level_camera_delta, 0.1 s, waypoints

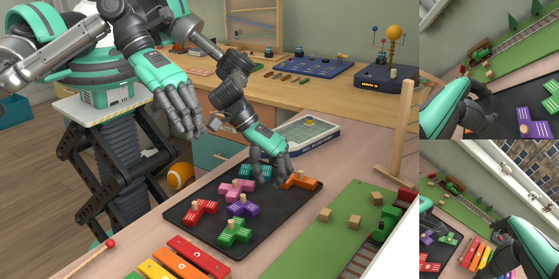R -84 301 669, 0 100 0, 75 0 -66, 96, tips 15 -12 123, 21 106 124, 4 106 125, -13 107 122, -28 104 102. L 98 516 783, 0 100 0, -89 0 46, 21, tips 15 -29 124, 24 -65 125, 6 -65 125, -9 -40 66, -21 -39 59. Base. Camera 591, -4 46 89, 100 8 0

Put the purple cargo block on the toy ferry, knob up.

R500500500 L440505494500514500501t500500500i500500501m500499501l500500500 B500500500
